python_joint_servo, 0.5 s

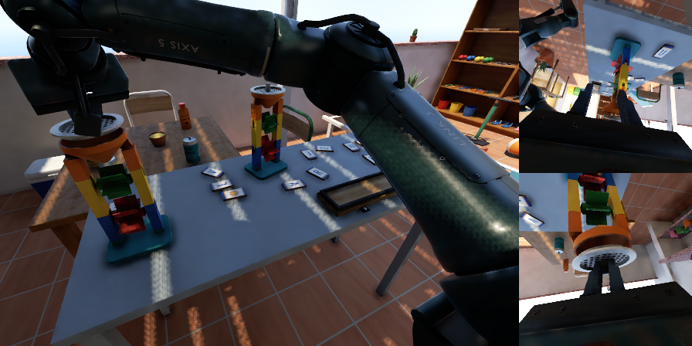R joints 113 6 -85 80 -104 74 -124, 553 96 310, 65 28 -71, -39 92 0, 13. L joints 73 55 -38 81 -62 103 126, 481 280 259, 1 -73 -68, 100 2 0, 44. Torso joints 336. Base. Head -23 34. Camera 111 -35 442, 76 -32 -56, -39 -92 0
right.servo_j([1.980, 0.107, -1.490, 1.394, -1.814, 1.290, -2.170])
right.gripper.move(0.013)
left.servo_j([1.280, 0.966, -0.658, 1.405, -1.086, 1.805, 2.203])
left.gripper.move(0.044)
torso.move(0.336)
base.move(0.000, 0.000, 0.000)
head.move(-0.401, 0.598)

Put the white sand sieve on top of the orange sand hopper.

right.servo_j([1.971, 0.113, -1.499, 1.415, -1.826, 1.283, -2.152])
right.gripper.move(0.001)
